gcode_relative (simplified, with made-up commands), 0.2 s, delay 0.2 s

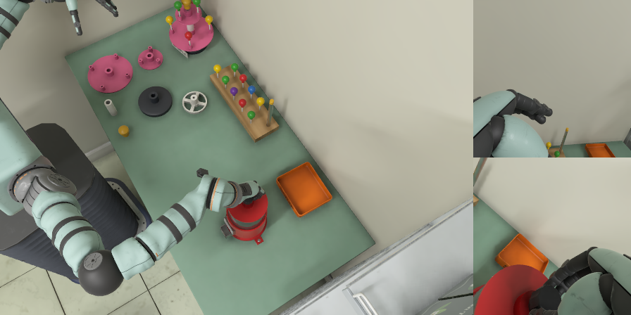R 444 -543 242, -2 -1 -100, 95 -32 -1, 23, tips 14 23 104, 16 59 105, 3 59 105. L 404 -27 523, -6 -85 -53, -100 8 -2, 81, tips 13 10 103, 18 -89 104, 3 -89 105. Camera 201 -787 1335, 25 30 -92, 75 -66 0

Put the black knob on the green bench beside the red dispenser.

T1 G91 G1 X0.4 Y-0.1 Z-0.2 A-0.1 B0.0 C0.6 S10.6
T1 M100 (thumb) 0.1 -6.7 2.1
T1 M100 (index) 0.6 4.6 1.3
T1 M100 (middle) -0.5 2.1 0.4
T2 G91 G1 X0.0 Y0.1 Z0.0
